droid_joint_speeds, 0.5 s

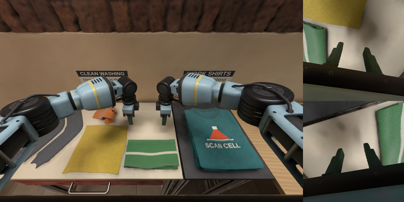R joints 100 13 -103 69 95 -78 -33, 525 -67 899, -11 1 -99, -99 3 11, 47. L joints 92 20 -89 73 83 -86 -39, 529 108 899, -10 0 -100, 99 -4 -10, 47. Torso joints 484. Base. Head 0 44. Camera 139 0 1411, 72 0 -69, 0 -100 0

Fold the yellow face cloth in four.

[0.00, 0.00, 0.00, 0.00, 0.00, 0.00, 0.00, 0.57, 0.00, 0.00, 0.00, 0.00, 0.00, 0.00, 0.00, 0.57, 0.000, 0.000, 0.037, 0.000, 0.00, 0.00]
